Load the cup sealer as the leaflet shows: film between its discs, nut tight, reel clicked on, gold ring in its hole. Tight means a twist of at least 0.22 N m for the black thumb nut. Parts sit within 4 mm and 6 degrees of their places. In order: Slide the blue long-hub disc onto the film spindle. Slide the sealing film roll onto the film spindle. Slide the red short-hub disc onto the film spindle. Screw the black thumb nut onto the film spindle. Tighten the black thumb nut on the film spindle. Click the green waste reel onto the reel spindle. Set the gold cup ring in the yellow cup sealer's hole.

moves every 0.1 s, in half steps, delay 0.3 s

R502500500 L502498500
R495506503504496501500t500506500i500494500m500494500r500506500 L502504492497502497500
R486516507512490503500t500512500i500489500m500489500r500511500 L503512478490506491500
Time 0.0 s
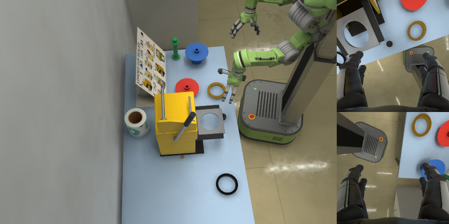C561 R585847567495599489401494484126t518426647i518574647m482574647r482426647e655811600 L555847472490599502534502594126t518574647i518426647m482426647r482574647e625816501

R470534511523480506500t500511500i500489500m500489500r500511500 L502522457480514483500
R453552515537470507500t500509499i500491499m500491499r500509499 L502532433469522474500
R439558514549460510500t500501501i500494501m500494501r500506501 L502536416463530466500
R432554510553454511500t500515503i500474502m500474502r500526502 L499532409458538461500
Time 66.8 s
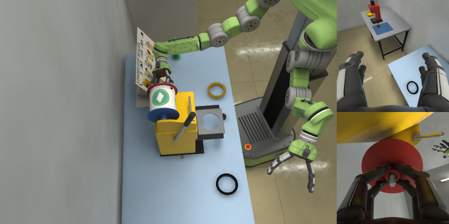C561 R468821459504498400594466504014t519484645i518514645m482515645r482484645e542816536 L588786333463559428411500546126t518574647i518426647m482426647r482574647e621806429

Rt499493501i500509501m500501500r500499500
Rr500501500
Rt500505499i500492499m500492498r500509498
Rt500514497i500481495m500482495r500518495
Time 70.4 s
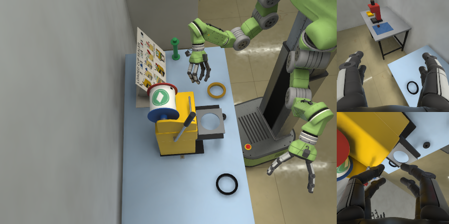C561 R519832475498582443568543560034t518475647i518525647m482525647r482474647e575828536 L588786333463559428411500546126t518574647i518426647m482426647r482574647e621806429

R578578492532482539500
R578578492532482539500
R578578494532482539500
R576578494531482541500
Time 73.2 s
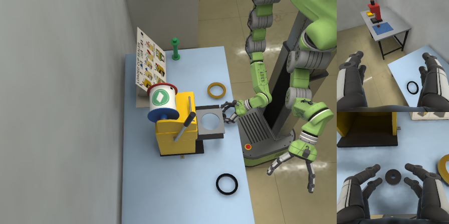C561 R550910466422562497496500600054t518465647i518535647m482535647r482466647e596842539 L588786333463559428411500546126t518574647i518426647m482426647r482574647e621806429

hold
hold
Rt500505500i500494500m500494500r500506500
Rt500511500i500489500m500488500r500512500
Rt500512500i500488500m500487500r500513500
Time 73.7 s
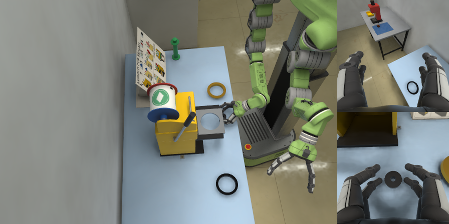C561 R549911466422562497496500600053t518465647i518535647m482534647r482466647e596842539 L588786333463559428411500546126t518574647i518426647m482426647r482574647e621806429

Rt500502500i500497499m500497499r500503499
Rt500502499i500494498m500493497r500507497
Rt500505497i500490496m500487495r500514495
Rt500509497i500486496m500483495r500517495
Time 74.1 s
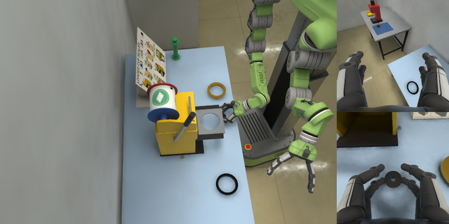C561 R549911466422562497496500600033t518476647i518524647m482527648r482473648e596842539 L588786333463559428411500546126t518574647i518426647m482426647r482574647e621806429

hold
Ri500495498
Ri500499499
hold
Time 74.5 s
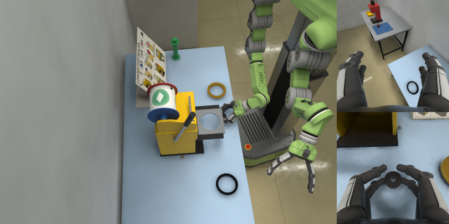C561 R549911466422562497496500600014t518482644i518512643m482526646r482474646e596842539 L588786333463559428411500546126t518574647i518426647m482426647r482574647e621806429

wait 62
R503496505
R506494508
R513494514
R521496522
R528498527
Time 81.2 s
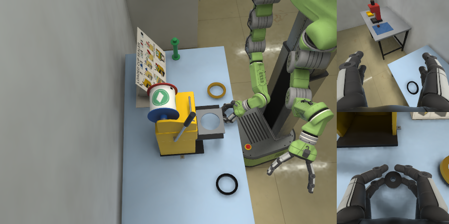C561 R550910467422562497496500600012t518483643i518511642m482526646r482474646e596842540 L588786333463559428411500546126t518574647i518426647m482426647r482574647e621806429

R528498527
R523502524
R517504516
R510506511
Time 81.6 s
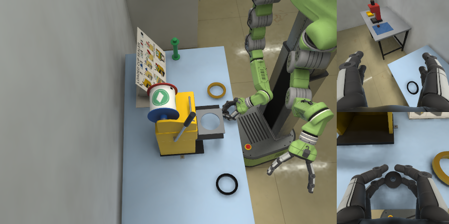C561 R555910472422562497496500600012t518483643i518511642m482526646r482474646e596842545 L588786333463559428411500546126t518574647i518426647m482426647r482574647e621806429

R505504505
hold
hold
hold
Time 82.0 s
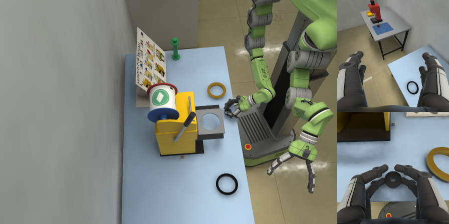C561 R557911474421562497496500600012t518483643i518511642m482526646r482474646e596842546 L588786332463559428411500546126t518574647i518426647m482426647r482574647e621806429

hold
Rt500496501i500506502m500490497r500510497
Rt500488502i500516504m500501499r500499499
Rt500483503i500522504m500508500r500492500
Rt500486502i500518503m500509501r500491501
Rm500508501r500492501
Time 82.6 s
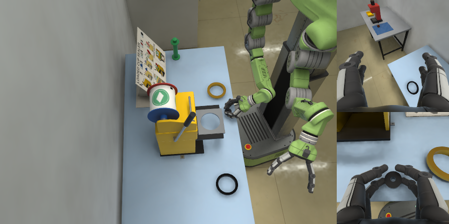C561 R557911474422562497496500600023t518479645i518517644m482527646r482474646e596842546 L588786333463559428411500546126t518574647i518426647m482426647r482574647e621806429

Rm500503500r500496500
Rr500499500
hold
hold
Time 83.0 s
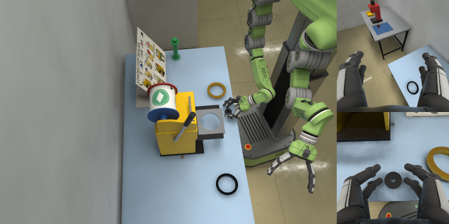C561 R557911474422562497496500600054t518465646i518535647m482535646r482465647e596842546 L588786333463559428411500546126t518574647i518426647m482426647r482574647e621806429

R501498502501504496500
R500498502500506490500
R498498501499512479500
R497498503499518471500
R498500501498520467500
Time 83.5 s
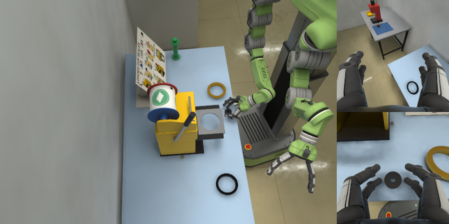C561 R558911474424565499498500600054t518465646i518535647m482535646r482465647e596842546 L588786332463559428411500546126t518574647i518426647m482426647r482574647e621806429

R498502501496520464500
R498502501494520464500
R499502504493522463500
R500502502492522465500
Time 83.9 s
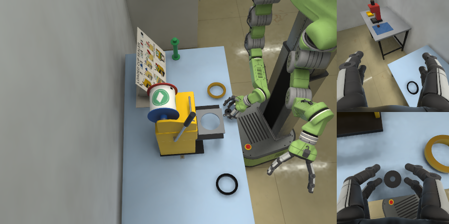C561 R557911475442581507513500599054t518465646i518535647m482535646r482465647e596842545 L588786333463559428411500546126t518574647i518426647m482426647r482574647e621806429

R501504502490520465500
R502504500488520466500
R502504500488522466500
R501504502487520468500
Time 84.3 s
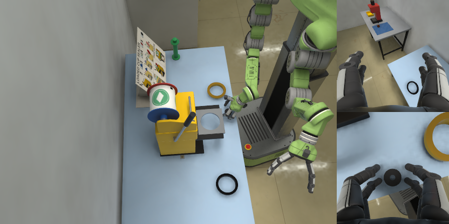C561 R558913475468594509528500596054t518465646i518535647m482535646r482465647e595841543 L588786333463559428411500546126t518574647i518426647m482426647r482574647e621806429

R501504502489518470500
R501502502491514477500
R502500500493510486500
hold
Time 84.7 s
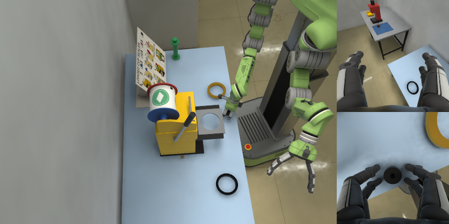C561 R559914474495600503544500590054t518465646i518535647m482535646r482465647e594841543 L588786332463559428411500546126t518574647i518426647m482426647r482574647e621806429

hold
hold
Rt500505500i500494500m500495500r500506500
Rt500511500i500489500m500489500r500511500
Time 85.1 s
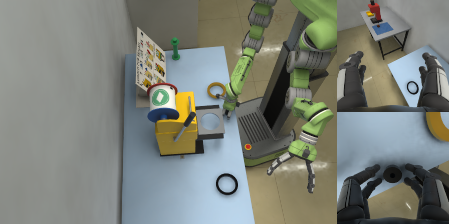C561 R559914474499600501547500588054t518465646i518535647m482535646r482465647e594841542 L588786332463559428411500546126t518574647i518426647m482426647r482574647e621806429

Rt500512500i500488500m500488500r500512500
Rt500512500i500488500m500488500r500513500
Rt500512500i500488500m500489500r500513500
Rt500502500i500498500m500498500r500502500
Rt500503498i500493497m500496498r500505497
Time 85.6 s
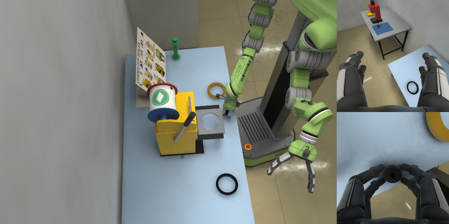C561 R559914474499600501547500589029t518478647i518523647m482523646r482477647e594841542 L588786332463559428411500546126t518574647i518426647m482426647r482574647e621806429

Rt500505497i500489496m500492497r500508496
Ri500490497m500493498r500508497
Ri500491497m500494498r500507498
R500498502498500500500
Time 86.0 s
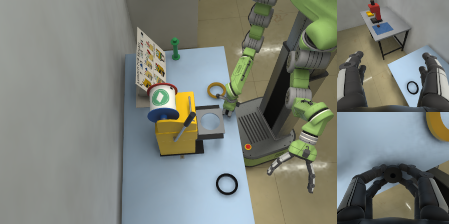C561 R559914474499600501547500589024t518480646i518520647m482519646r482481646e594841542 L588786332463559428411500546126t518574647i518426647m482426647r482574647e621806429

hold
hold
R501490502
R501478502
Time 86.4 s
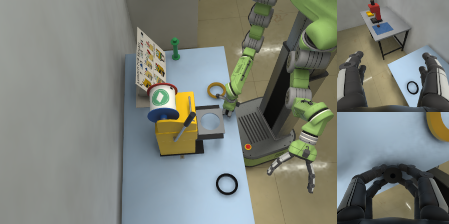C561 R559914474500600500546500589024t519480646i518520646m482519646r482481646e594841543 L588786332463559428411500546126t518574647i518426647m482426647r482574647e621806429

R501458502
R503436505496504499500
R508418508489508502500
R511408513483512502500t500507498i500489496m500493498r500509497
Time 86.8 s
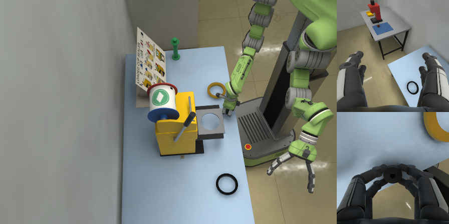C561 R559907474499600499547501588024t519480646i518520646m482519646r482481646e594841543 L588786332463559428411500546126t518574647i518426647m482426647r482574647e621806429

R510402517477516501500t500508497i500488495m500492497r500510496
R504400517471520499500m500491497r500511496e527496542
R481408518466518494500i500488496e528496527
R454420520464512489500r500509497e523496506
